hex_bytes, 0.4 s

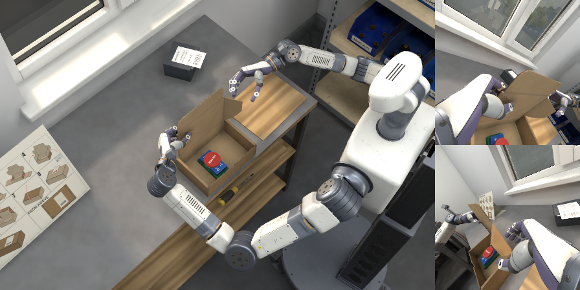R 111 1559 1083, -29 43 -85, -95 -6 29, 52, tips 15 13 124, 21 80 125, 4 81 125, -12 81 122, -27 83 109. L -80 1544 920, 69 34 64, 68 0 -74, 4, tips 15 -39 124, 21 -58 125, 4 -58 124, -12 -63 121, -28 -59 109. Base. Camera 2538, 1 87 49, 100 -1 0

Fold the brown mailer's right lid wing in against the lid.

88B9A88A173F90990D734800800800800800800800800800800800800800800800800800800800800800FFF800800800800800800800800800800800800800800800800800800
